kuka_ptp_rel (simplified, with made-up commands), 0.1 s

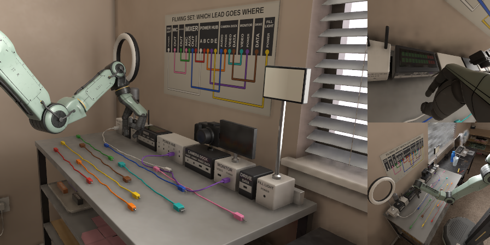R joints -32 31 90 -24 -112 52, 605 258 876, -24 7 -97, 81 -53 -24, 7, tips 19 38 149, 21 74 150, 8 53 90, -14 48 79. Torso joints 604. Base. Camera 209 -1006 1217, 44 87 -22, 89 -45 3

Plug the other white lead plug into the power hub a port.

PTP_REL {A1 0.39, A2 -0.69, A3 0.78, A4 -1.40, A5 0.84, A6 -4.60}
GRIP(6.3)
